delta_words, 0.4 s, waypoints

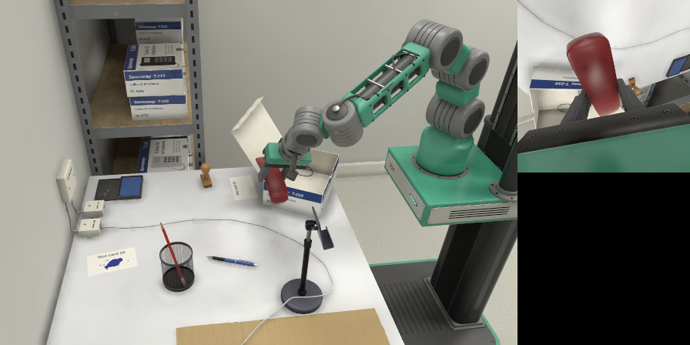R 54 742 1037, -27 85 45, -96 -19 -22, 48. Camera 936, 1 58 82, 100 -3 0

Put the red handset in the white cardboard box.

R right 59 down 8 away 82 tipaway 1 cw 16 tipright 1 close 10
